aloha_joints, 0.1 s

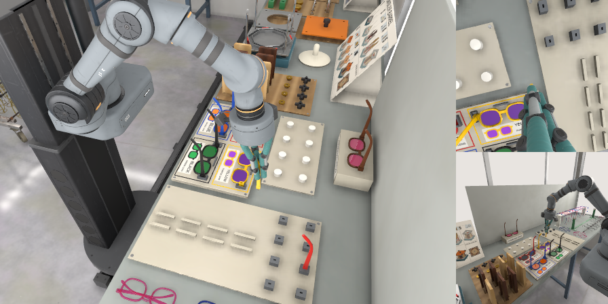R joints 67 -74 35 90 -17 52 -34, 575 -93 101, 18 -1 -98, 49 -87 10, 5. Torso joints 730. Camera 657 -666 768, -20 67 -72, 96 28 0
[1.162, -1.299, 0.611, 1.572, -0.292, 0.915, -0.589, 0.04, 0.730]

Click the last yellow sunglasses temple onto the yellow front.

[1.211, -1.397, 0.551, 1.695, -0.279, 0.858, -0.520, 0.00, 0.730]
